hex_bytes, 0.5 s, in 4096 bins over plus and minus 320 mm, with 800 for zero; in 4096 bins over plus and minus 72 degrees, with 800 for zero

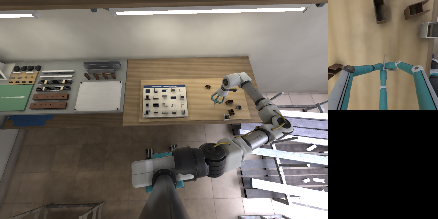R 410 1056 486, 0 100 0, -51 0 -86, 2, tips 0 -5 199, 8 5 199, -7 4 199. Base. Camera 1976, -1 93 36, 100 1 0

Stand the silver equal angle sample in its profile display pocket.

5538587C3808805404FFF800800800800800800800800800800800800
